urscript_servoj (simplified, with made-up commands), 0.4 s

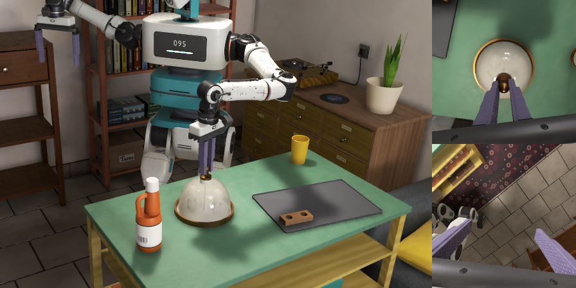R joints 30 112 -3 117 -60 105 -155, 278 -425 375, 0 0 -100, 0 -100 0, 128. L joints 78 36 -75 82 79 -96 -72, 534 211 159, 0 0 -100, 90 -44 0, 19. Torso joints 335. Base. Camera 1951 534 914, -89 -19 -42, -23 97 5
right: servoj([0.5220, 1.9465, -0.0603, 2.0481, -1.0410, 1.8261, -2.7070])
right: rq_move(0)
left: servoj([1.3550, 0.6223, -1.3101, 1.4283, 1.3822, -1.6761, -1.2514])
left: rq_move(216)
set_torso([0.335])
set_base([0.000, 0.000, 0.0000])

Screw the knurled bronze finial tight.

right: servoj([0.5075, 1.9479, -0.0490, 2.0448, -1.0401, 1.8243, -2.7066])
left: servoj([1.3567, 0.6244, -1.3335, 1.4220, 1.3866, -1.6555, -2.0054])
left: rq_move(255)
set_base([0.000, 0.000, -0.0001])
